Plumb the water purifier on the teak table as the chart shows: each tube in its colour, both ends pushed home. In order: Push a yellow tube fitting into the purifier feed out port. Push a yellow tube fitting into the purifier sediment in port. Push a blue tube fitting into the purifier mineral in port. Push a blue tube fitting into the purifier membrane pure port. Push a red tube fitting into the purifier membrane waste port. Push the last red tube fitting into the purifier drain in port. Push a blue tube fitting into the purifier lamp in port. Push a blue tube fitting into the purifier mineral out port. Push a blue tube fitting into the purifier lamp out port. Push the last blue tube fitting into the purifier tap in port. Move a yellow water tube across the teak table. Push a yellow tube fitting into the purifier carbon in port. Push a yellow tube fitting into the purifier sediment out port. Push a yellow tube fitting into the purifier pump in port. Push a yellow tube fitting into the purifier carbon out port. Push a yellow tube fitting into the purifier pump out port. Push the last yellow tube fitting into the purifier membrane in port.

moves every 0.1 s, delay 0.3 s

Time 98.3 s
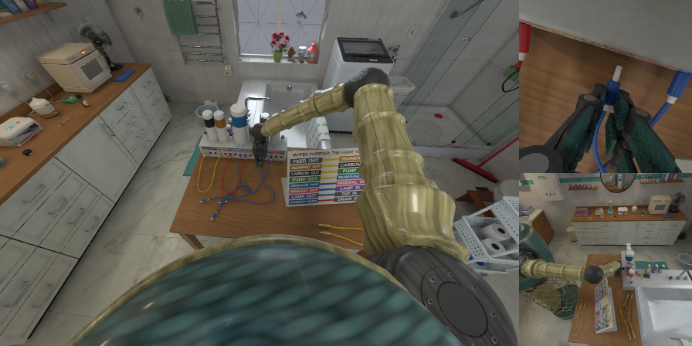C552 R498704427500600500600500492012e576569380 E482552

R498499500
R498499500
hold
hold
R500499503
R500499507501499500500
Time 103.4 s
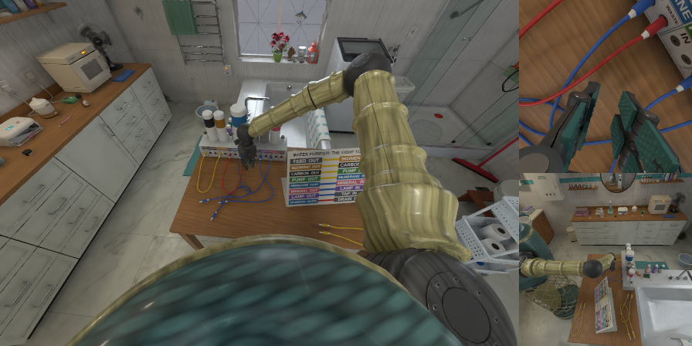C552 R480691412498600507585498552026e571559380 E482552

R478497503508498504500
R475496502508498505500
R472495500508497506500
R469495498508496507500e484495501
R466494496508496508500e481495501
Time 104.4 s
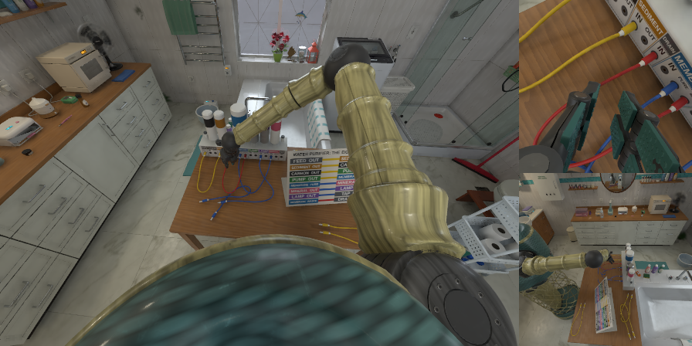C552 R450687411474591532579501561026e554554381 E482552

R457492469501490511500e478496499
R458492465500489511500e477494498
R461491461499487511500e479494498
R465492457498486509500e479493497
R469491456498486508500e478491496
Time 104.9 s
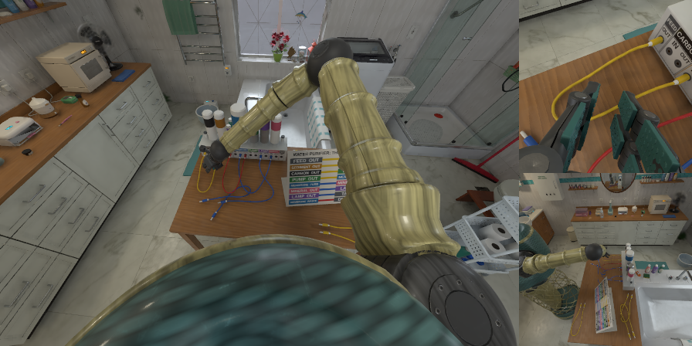C552 R427682397451582530566513574026e541551380 E482552

R475492454497486506500e478489495
R481492454497485504500e480487494
R486493456497485502500e480485493
R492494457497485500500e480484492
R498495460497485499500e480482491
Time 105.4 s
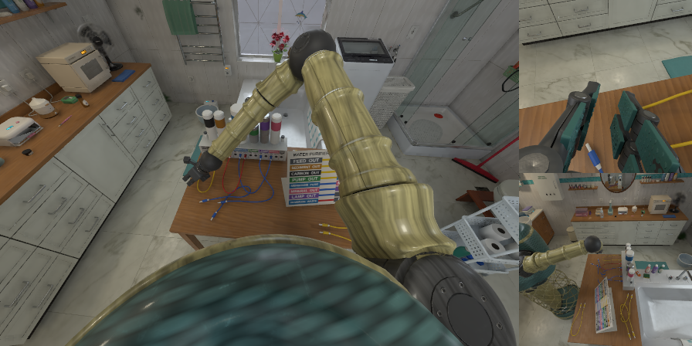C552 R412678372435575511543524587026e529545377 E482552

R503498462498485497500e482482491
R507499464499485495500e482481490
R511500466499486494500e482482489
R515501470499487493500e483482489
R518503473500487491500
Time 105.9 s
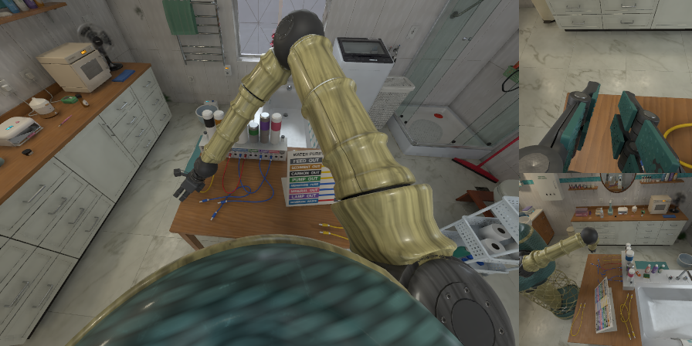C552 R412676350438578490518526595026e518536372 E482552

R520504477501488490500
R522505480502489490500
R524505484503490490500e485485488
R524505488503491490500
R526505491504491489500e486486488
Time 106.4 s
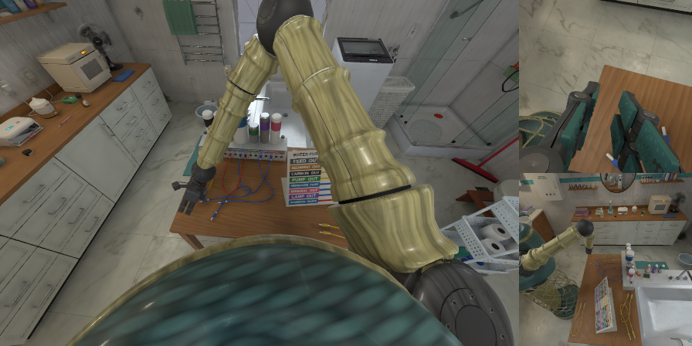C552 R422678336454586479499524597026e509526365 E482552

R525504495505492489500e485486487
R523503498506493490500e487487488
R522502499506493491500e488488488
R520502501506494492500e489490489
R519501504506495492500e490491490
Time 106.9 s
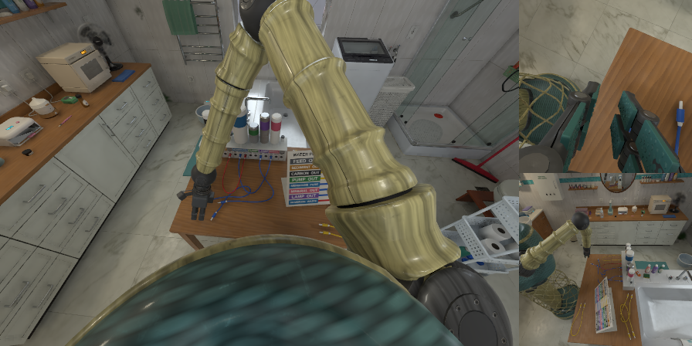C552 R435681332474595481488517598026e502519359 E482552

R518500505506496493500e492491491
R515500504506496494500e491492491
R513500504506497495500e491493491
R511499505505498495500
R510499505504498496500e494495493
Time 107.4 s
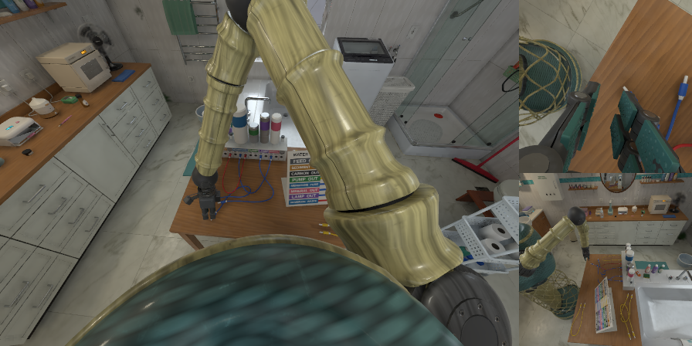C552 R446681334488599490481508598026e497513354 E482552

R508499504504498497500e495496494
R507499504503498497500
R505499503503498498500
R503499502502499499500e495497496
hold
